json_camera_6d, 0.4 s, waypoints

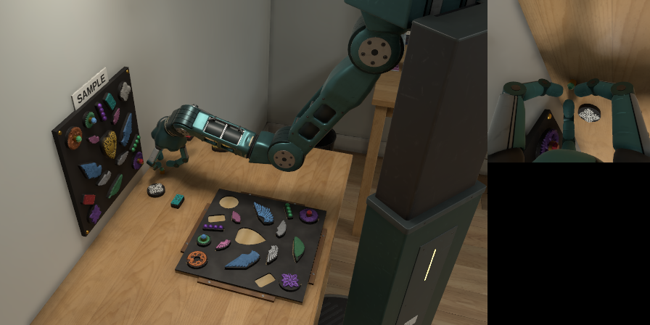R -239 5 1430, -30 70 65, 43 71 -56, 21, tips 0 -19 137, 16 9 137, -16 9 136. Base. Camera 906, 0 -79 -61
{"arm": {"position": [-0.239, 0.005, 1.430], "rotation": [0.853, -0.113, 0.510, 0.430, 0.707, -0.562], "gripper": 0.021, "thumb": [0.000, -0.019, 0.137], "index": [0.016, 0.009, 0.137], "middle": [-0.016, 0.009, 0.136]}, "base": [0.000, 0.000, 0.000]}

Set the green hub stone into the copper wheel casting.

{"arm": {"position": [-0.246, 0.025, 1.445], "rotation": [0.853, -0.113, 0.509, 0.429, 0.708, -0.561], "gripper": 0.020, "thumb": [0.000, -0.019, 0.137], "index": [0.016, 0.009, 0.137], "middle": [-0.016, 0.009, 0.136]}, "base": [0.000, 0.000, 0.000]}
